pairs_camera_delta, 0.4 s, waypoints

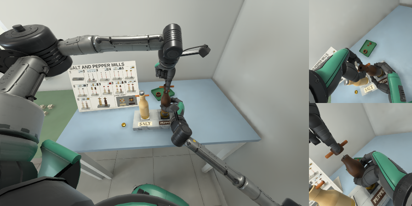R 67 0 552, -54 -27 79, 79 -48 38, 46, tips 14 14 124, 20 76 126, 4 75 125, -13 73 122, -28 90 109. L 58 -84 478, 0 74 67, 3 67 -74, 14, tips 15 -25 124, 15 -63 126, 6 -45 63, -10 -42 56, -22 -42 51. Base. Head 21 40. Camera 528, -3 -71 -70

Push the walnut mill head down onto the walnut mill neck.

R: position x=+0 y=+8 z=+7 rotation rx=-0.1 ry=+0.0 rz=+0.0 grip=-15 thumb thumb_x=+2 thumb_y=+18 thumb_z=-3 index index_x=+0 index_y=-11 index_z=-2 middle middle_x=+0 middle_y=-5 middle_z=-1 ring ring_x=+0 ring_y=-1 ring_z=+0 little little_x=+0 little_y=+0 little_z=+0 | L: position x=+0 y=+0 z=+0 grip=-14 thumb thumb_x=+1 thumb_y=-15 thumb_z=-4 index index_x=+2 index_y=+13 index_z=-4 middle middle_x=+0 middle_y=+0 middle_z=+0 ring ring_x=+0 ring_y=+0 ring_z=+0 little little_x=+1 little_y=+0 little_z=+0 | head pan=-0.1 tilt=+0.0
